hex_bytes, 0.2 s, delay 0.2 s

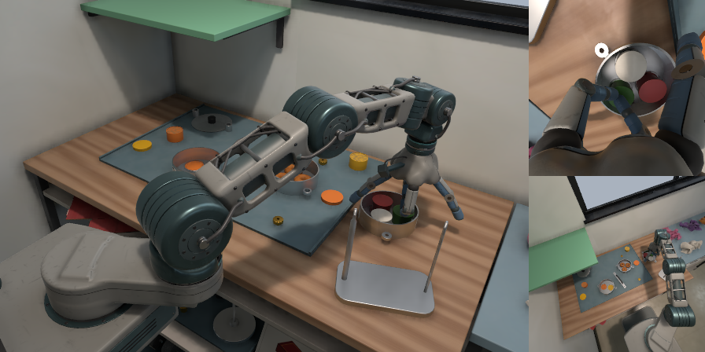R 333 617 812, 0 100 0, 25 0 97, 0, tips 0 -10 151, 115 0 145, 0 6 150, -115 0 145. Base. Camera 667, 1 55 84, 100 -2 0

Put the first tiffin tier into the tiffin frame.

8037FF7FB800800800DC68008008008008008008008008007E48007E5800800800
